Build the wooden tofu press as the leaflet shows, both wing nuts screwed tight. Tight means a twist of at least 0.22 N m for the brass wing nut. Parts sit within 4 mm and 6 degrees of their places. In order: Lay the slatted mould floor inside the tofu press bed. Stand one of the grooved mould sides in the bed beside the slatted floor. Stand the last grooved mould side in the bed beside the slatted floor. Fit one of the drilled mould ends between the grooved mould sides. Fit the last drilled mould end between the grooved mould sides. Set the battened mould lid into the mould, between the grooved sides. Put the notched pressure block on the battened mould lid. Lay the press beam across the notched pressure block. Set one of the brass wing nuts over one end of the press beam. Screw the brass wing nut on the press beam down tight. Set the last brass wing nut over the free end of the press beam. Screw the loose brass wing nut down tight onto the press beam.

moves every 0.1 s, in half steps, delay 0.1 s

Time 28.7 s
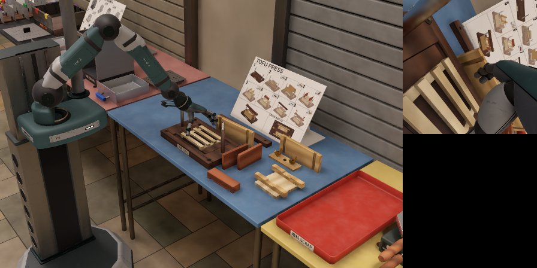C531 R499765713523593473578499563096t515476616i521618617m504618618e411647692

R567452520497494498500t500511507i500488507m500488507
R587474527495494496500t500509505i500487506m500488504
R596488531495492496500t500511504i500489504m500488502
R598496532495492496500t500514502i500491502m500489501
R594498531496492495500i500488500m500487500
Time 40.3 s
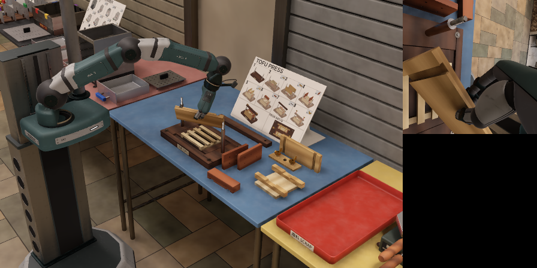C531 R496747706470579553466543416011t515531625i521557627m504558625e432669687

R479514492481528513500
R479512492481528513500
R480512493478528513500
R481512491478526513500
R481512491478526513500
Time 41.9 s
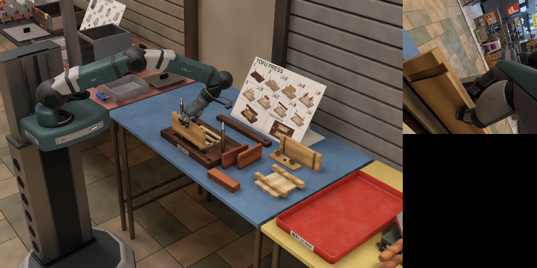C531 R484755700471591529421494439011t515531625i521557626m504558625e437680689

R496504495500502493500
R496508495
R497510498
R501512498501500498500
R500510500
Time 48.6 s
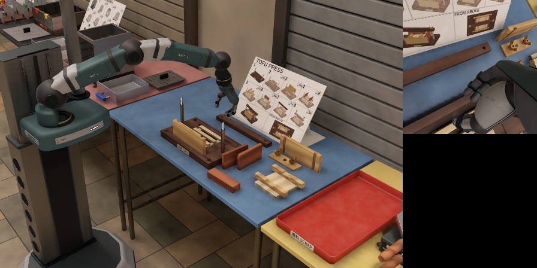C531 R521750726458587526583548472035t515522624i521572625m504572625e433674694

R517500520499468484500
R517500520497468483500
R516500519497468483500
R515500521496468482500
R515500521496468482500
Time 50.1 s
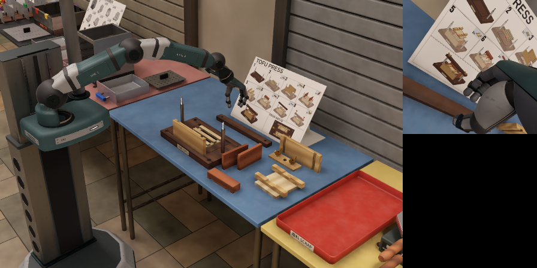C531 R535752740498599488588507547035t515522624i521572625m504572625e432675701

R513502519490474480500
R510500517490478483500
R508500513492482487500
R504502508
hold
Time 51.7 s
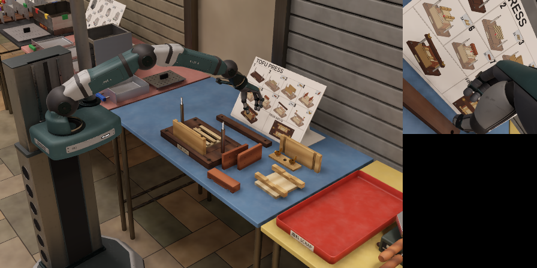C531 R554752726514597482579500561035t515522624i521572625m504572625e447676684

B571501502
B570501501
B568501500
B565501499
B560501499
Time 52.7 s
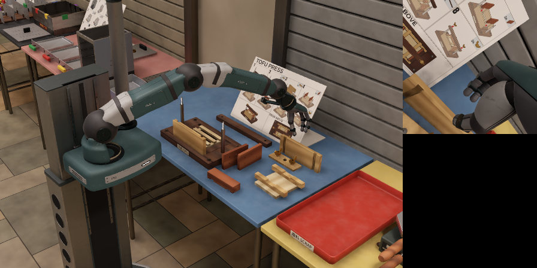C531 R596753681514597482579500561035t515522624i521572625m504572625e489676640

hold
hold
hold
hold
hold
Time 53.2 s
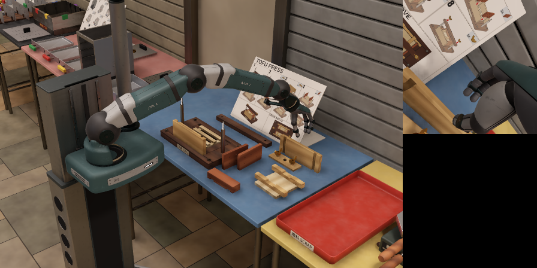C531 R598753679514597482579500561035t515522624i521572625m504572625e491676638

hold
R497518500
R497536500
R497530500
hold
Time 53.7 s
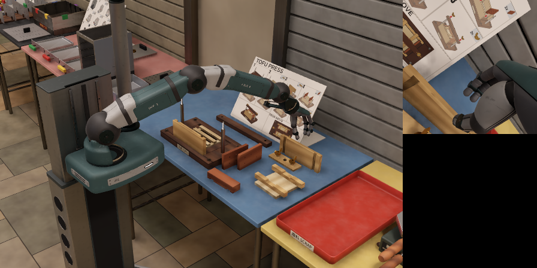C531 R598756679514597482579500561035t515522624i521572625m504572625e491677638

hold
hold
hold
R499534502
R499562502
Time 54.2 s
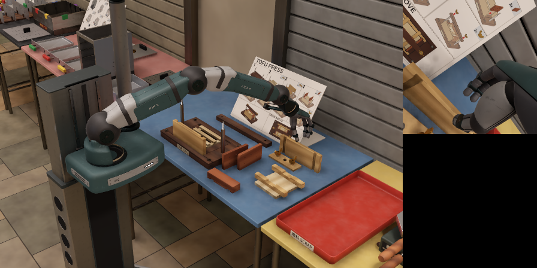C531 R598758679514597482579500561035t515522624i521572625m504572625e492678638

R499566502
R500544500
R498522499
R500508500
hold
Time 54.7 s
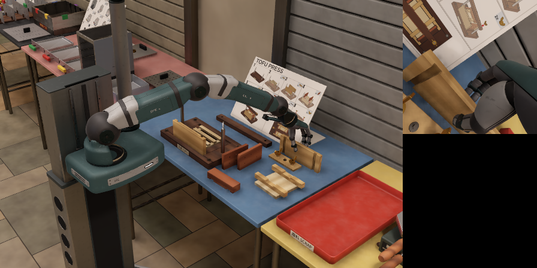C531 R597770680514597482579500562035t515522624i521572625m504572625e494684639

Rt500506500i500496500m500495500
hold
Rt500506500i500496500m500495500
Rt500505500i500495500m500495500
Rt500504500m500495500
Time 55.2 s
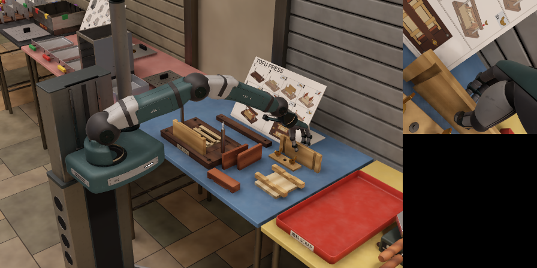C531 R597770680514597482579500562024t515528624i521568625m504567625e494684639

Rt500504500i500495500m500495500
Rt500504500i500495500m500495500
Rt500505500i500495500m500495500
Rt500500499i500495500m500497500
Ri500495500m500500499
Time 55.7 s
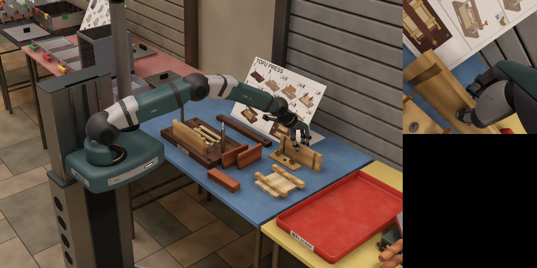C531 R597770680514597482579500562014t515532625i521561626m504560626e494684639

Rt500506498i500498499m500498499
Rt501513497i500496498m501497498
Rt502518495i499493497m501494498
hold
Rt501515496i499491497
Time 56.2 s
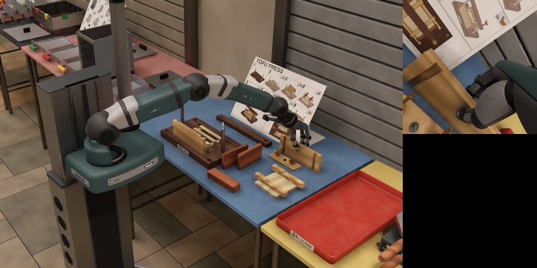C531 R597770680514597482579500562011t515534624i521560625m504560625e494684639

hold
Rt501514496
hold
hold
R500478500
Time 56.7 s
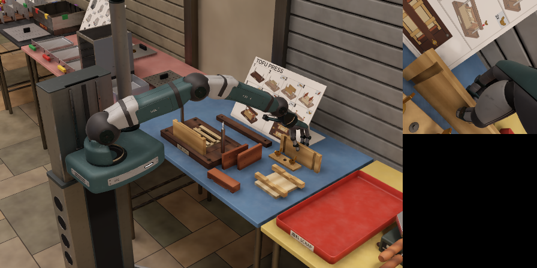C531 R597770680514597482579500562011t515534624i521560625m504560625e494684639

R498454499
R493426500
R480416497
R450424498500498500500
R419442495500496500500
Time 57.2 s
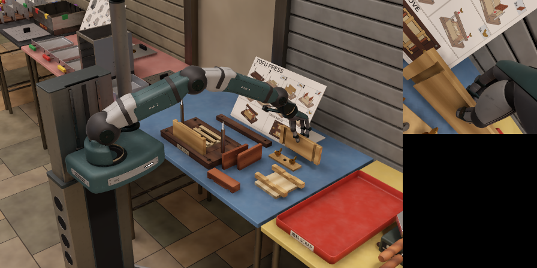C531 R596757680514597482579500562011t515534624i521560625m504560626e491675638

R400458491500496500500
R394468489499494502500
R391474490499494502500
R394474489499494502500
R411478487
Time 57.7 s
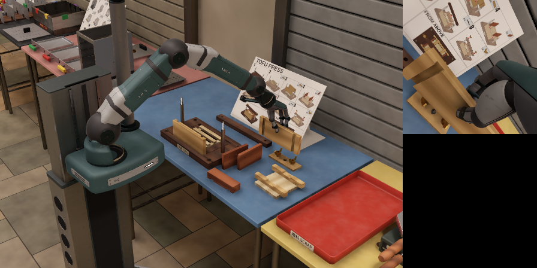C531 R572747678515597483576500565011t515534624i521560625m504560626e474650634

R433484490500498503500
R464492496
hold
R498500499
hold
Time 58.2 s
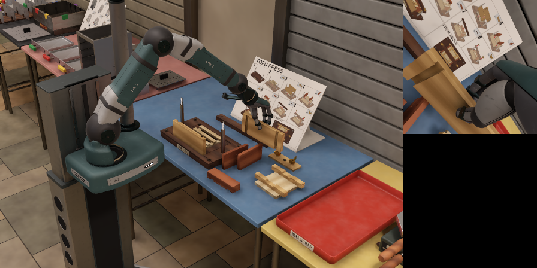C531 R557743676515598483575500567011t515534624i521560625m504560626e465641632

Rm500493497
B494500499
B483500498
B471500496
B460500495
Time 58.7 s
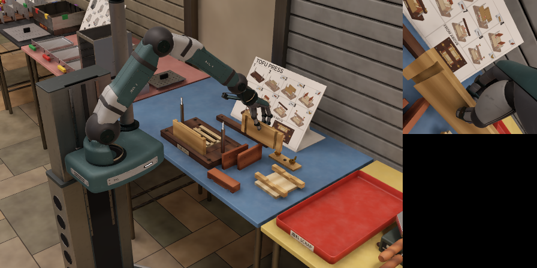C531 R555743678514598483575500566011t515534624i521560625m504560625e461641636

B450500493
B441501491
B435501490
B432501492
B431500493
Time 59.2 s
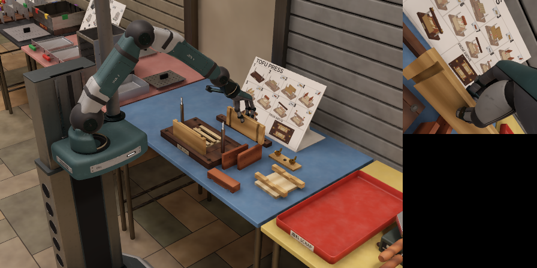C531 R537743695514598483577500564011t515534624i521560625m504560625e441641657

B432500492
B436501491
B441501491
B448500494
B458500497
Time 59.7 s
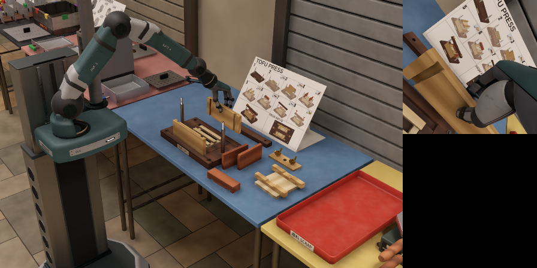C531 R519743714513598482579500562011t515534624i521560625m504560625e424641676

B469500496
B482500496
hold
hold
hold
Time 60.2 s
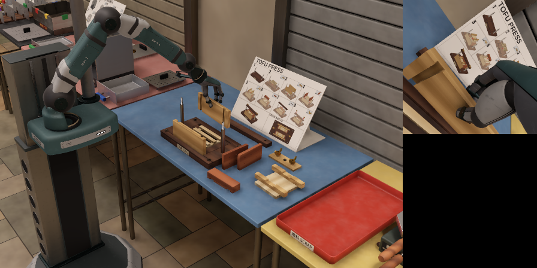C531 R511743724513598482579500561011t515534624i521560625m504560625e415641686

hold
hold
hold
hold
R498522499498498499500
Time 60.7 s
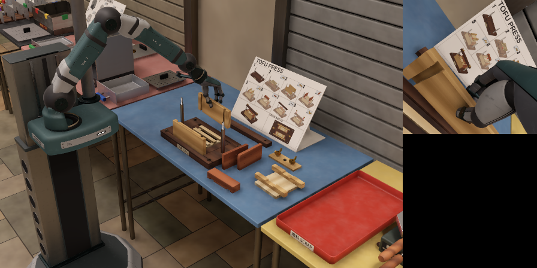C531 R511743724513598482579500561011t515534624i521560625m504560625e415641686

R498546499498496496500
R498560499498496496500
R498554499498496496500
R498532499
hold
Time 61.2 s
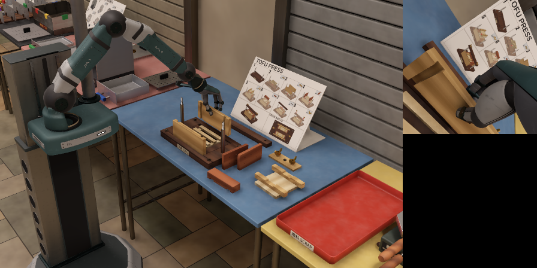C531 R511755723516597481577499563011t515534624i521560625m504560625e420645688

R500500500
hold
hold
R500502503
R502504504
R503508502
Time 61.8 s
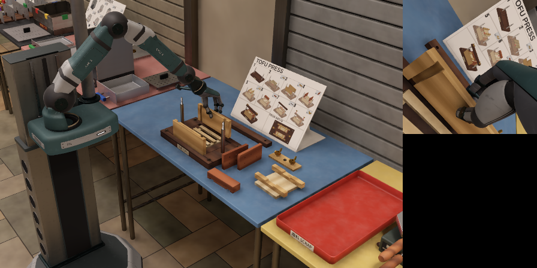C531 R511756724516597481577499564011t515534624i521560625m504560625e421646688

R503510502498498499500
R502510501
R502510501
R500510500
R498510499t500513496m500492496
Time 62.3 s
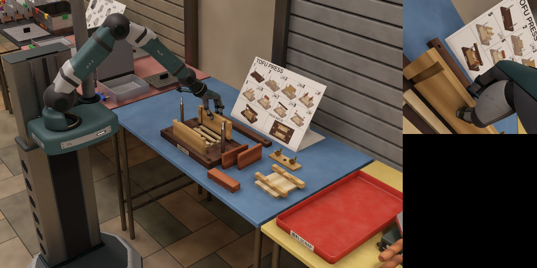C531 R512759724517597481577499564011t515534624i521560625m504560625e422647689

R497510500
R497510500
R498510499
R497510498
R495510496
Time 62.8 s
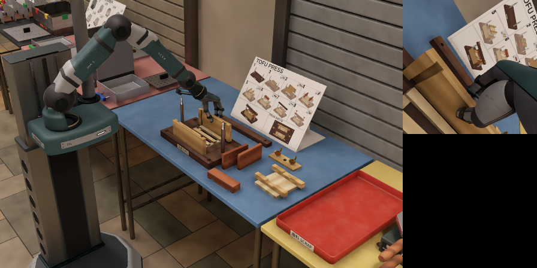C531 R511762724517597481577499564011t515533625i521560625m504559625e423649689

R497510498
R498510499
R498512499
R498516499
R500498500i500493498m500495498
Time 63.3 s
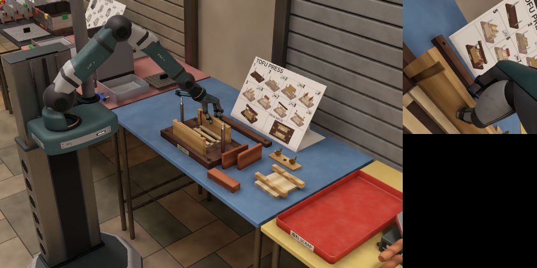C531 R511763724517597481577499564011t515532625i521558625m504558624e424649690

hold
hold
hold
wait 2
R498488499
R500478497
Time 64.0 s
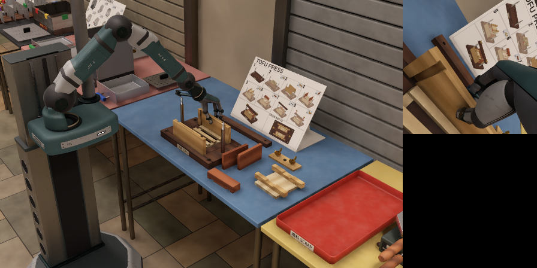C531 R511763724517597481577499564011t515533625i521559625m503558625e424649689

R500472497
R500474500
R500484500
hold
hold
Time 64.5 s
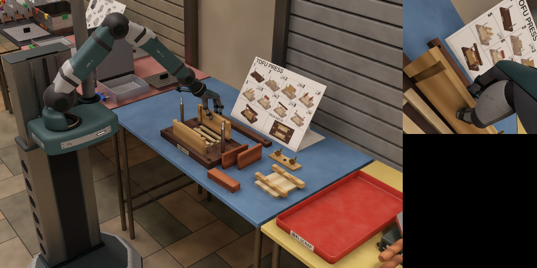C531 R511758724517597481577499564011t515533625i521559625m503558625e421647688

hold
R502500501
R503502502499498502500
R505506504498498503500
R503508502498498503500
R503510502
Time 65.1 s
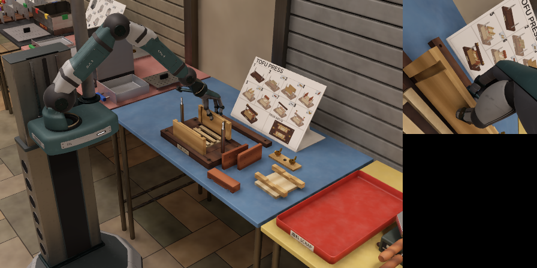C531 R512759724516597480576501565011t515533625i521559625m503558625e423648689

R500510500499498502500
R500510500
R498510499
R497510498
R495510496
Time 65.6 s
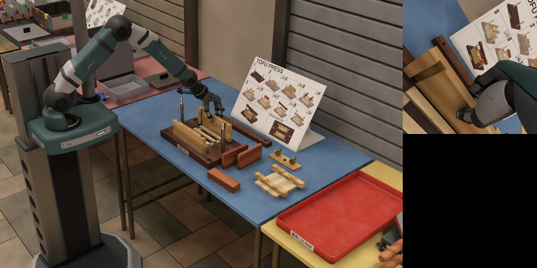C531 R511762724515597479575503566011t515533625i521559625m503558625e424649689

R495510496
R497510498
R498512499
R500510500500500500500
R500508500
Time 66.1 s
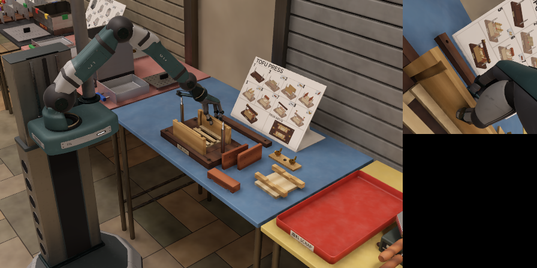C531 R511765723515597479576502565011t515533625i521559625m503558625e425650690

hold
R500502500
hold
hold
R500500500
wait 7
Rm501496498
Rt500507498i500496499m500498499
Rt500499500i500501500m499500500
Rt500497500i500502500m500502500
Rt500496500i500504500m500504500
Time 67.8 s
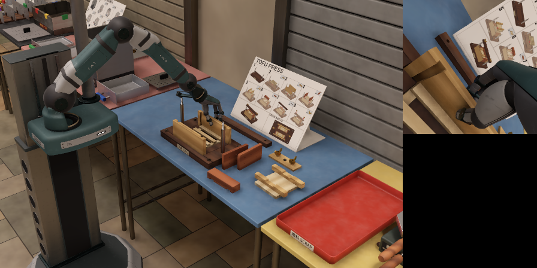C531 R511765724515597479576502565014t515530625i521560625m503559625e425651690

Rt500493500i500509500m500509500
Ri500507500m500508501
Rt501497500m501505501
hold
hold
hold
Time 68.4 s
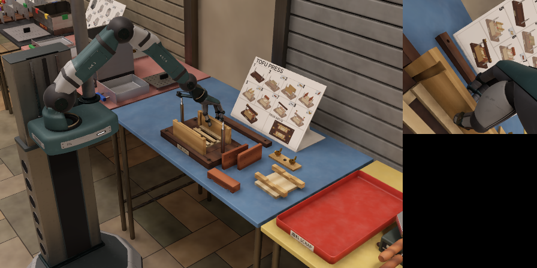C531 R511765724515597479576502565028t515525625i521568625m504568626e425651690

hold
R500482500
R498464499t500496500i500505500m500505500
R497438498501500498500t500484500i500517500m500517500
R492420497t500472500i500528500m500524501
R492410497501500498500t500468498i500534498m500530500
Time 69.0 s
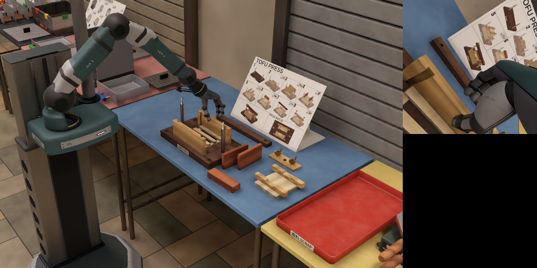C531 R510754723516597479576502565057t515511625i521584626m504583626e420645688

R491408499t500467493i500535490m500537491
R491408499501500498500t501470488i500531484m500531487
R491412496t501476487i500521486
R492426497501500498500t499486490i500511491m500513491
R494444498t499495495m500507495
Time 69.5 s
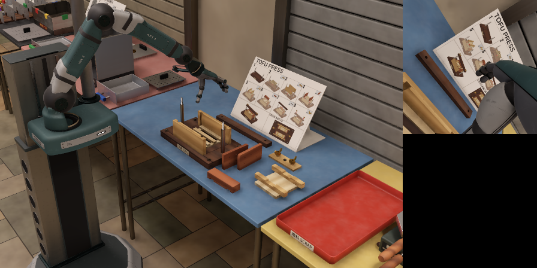C531 R508733723517596480576500565096t516470613i521625611m504622615e410637684

R498470499t499498497
hold
R501500498
R500500500
B501500500
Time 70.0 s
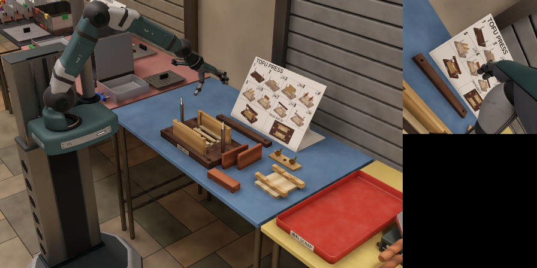C531 R508728723518596480576500565096t515466609i521627609m504627611e407635683

B507500500
B518500500
B532500500
B545500501
B555500501
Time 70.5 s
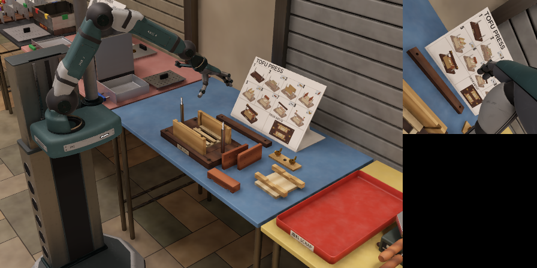C531 R513727716518596480576500565096t515466609i521627609m504627611e411635677

B562500501
B566500501
B566500501
B563500500
B557500500
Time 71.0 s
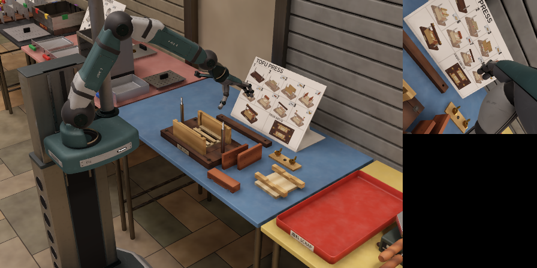C531 R536728688518596480576500565096t515466609i521627609m504627611e434635648

B549500500
B539500500
B526500500
hold
hold
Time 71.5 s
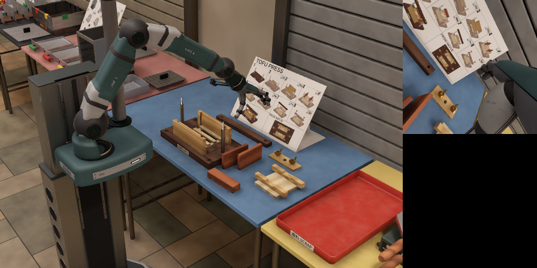C531 R547728674517597481576500566096t515466609i521627609m504627611e445635634

hold
hold
hold
hold
hold
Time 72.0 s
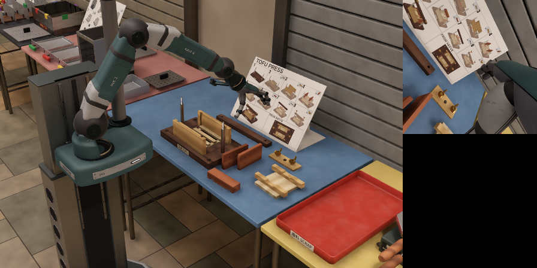C531 R546728674518596480576500565096t515466609i521627609m504627611e445635634

hold
hold
R500524500
R500550500
R501580498
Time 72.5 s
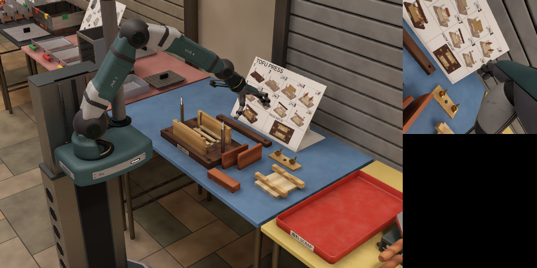C531 R546732675518596480576500565096t515466609i521627609m504628611e447636635

R501598498
R500608497
R498606499
R498590499
R500568500
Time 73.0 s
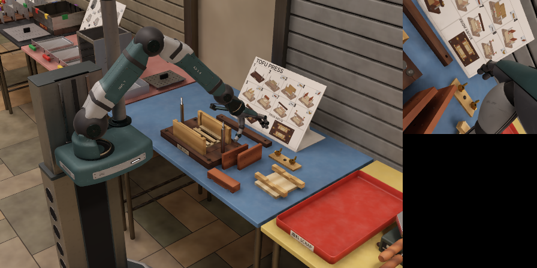C531 R546758674517596480576500565096t515466609i521627609m504628611e459645640

R500536500
hold
hold
hold
R498532499
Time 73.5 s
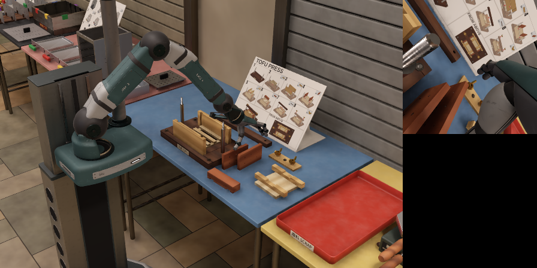C531 R547763674518596480576500565096t515466609i521627609m504628611e461648640

R500562497
R501566498
R500546500
R497522500
R496512499
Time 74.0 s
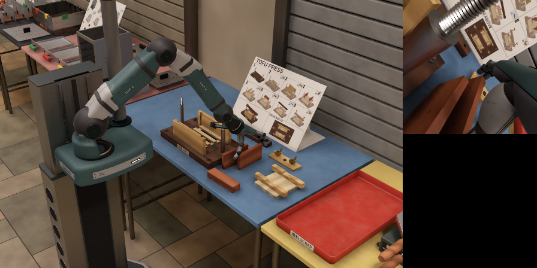C531 R546773674517596480576500565096t514465608i521627609m504628611e466654642

Ri500496504m500495504
hold
Ri500495504m500495504
Ri500494504m500495504
R499510504501498496500i500494504m500495504
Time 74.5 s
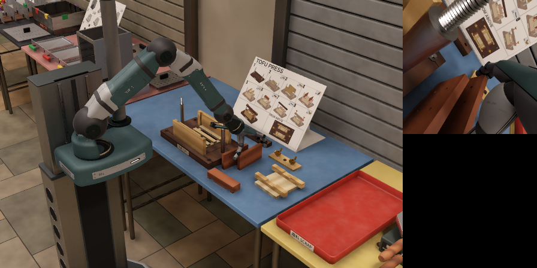C531 R547774673516596479576501565096t513465608i521621614m504622615e466654642

Rm500495503
R496510505502500497500i500500501m500495503
Ri500501499m500495503
Ri500501499m500496503
Rt502505503i500496502m500501499
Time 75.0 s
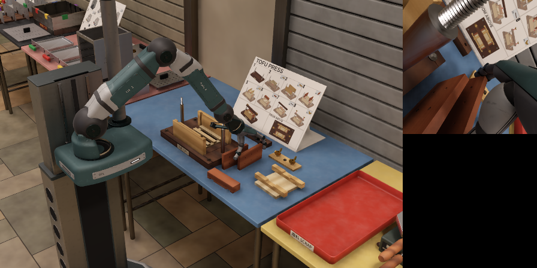C531 R547774673517596479575501566096t513465608i521620616m504615620e466654642

Rt502506504i500494503
hold
Rt502507505m501499500
Ri499496502
Rt502506504
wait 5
R500500500500500500500
hold
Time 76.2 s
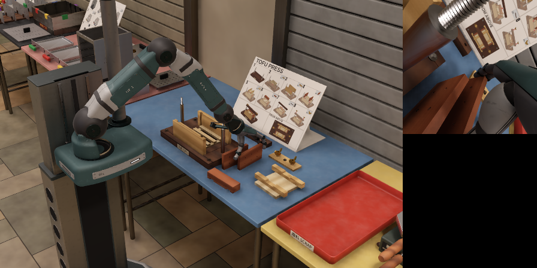C531 R547773673517596479575501566096t513466609i522618617m504616619e466654642

R500502503
Rt500504502i499495502
hold
hold
R500500500500500500500
hold
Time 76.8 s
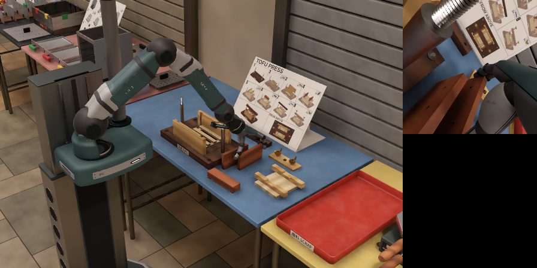C531 R547773673516596479575502566096t514467609i522618617m504616619e466654642

hold
hold
R500500500500500500500
hold
hold
hold
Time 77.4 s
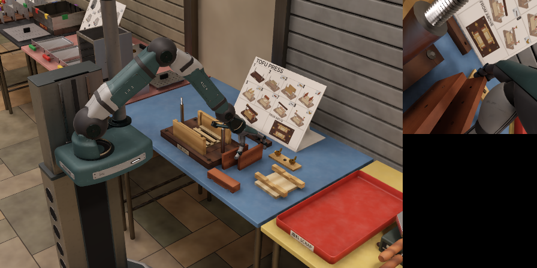C531 R547773673515596478575503566096t514467609i522618617m504616619e466654642

hold
Rt500501501i500498501m500499500
Rt500499500i500500501m501500500
Rt500498497i500502498m500502498
Rt500498498i500504497m500504497
Rm500504497
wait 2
